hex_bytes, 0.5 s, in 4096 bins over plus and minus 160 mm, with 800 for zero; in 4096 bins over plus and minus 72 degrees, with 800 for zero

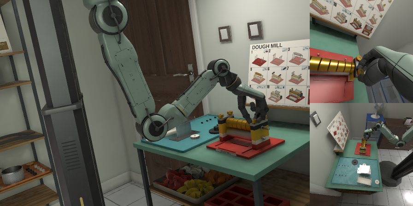R 340 393 1325, -1 100 1, 99 0 10, 14, tips 13 40 147, 31 71 149, 8 76 150, -13 49 72. Base. Camera 1300, -3 20 98, 99 16 0

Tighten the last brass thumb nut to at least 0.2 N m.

8008047F77F87F5963FF581C79584280883381B8028218127FF80E7DB800800800
